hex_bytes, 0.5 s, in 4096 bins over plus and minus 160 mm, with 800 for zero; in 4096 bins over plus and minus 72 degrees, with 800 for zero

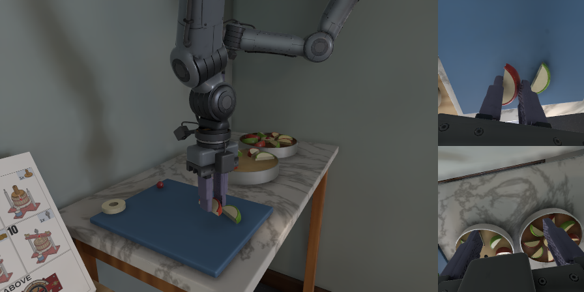R -21 121 1100, 0 100 0, 50 0 87, 94. L -12 283 543, 0 100 0, 77 0 64, 25. Base. Camera 351, 0 29 96, 100 0 0

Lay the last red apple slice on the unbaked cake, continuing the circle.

800800800800800800000A35CFF6EA7FA7FD77CC01800800800
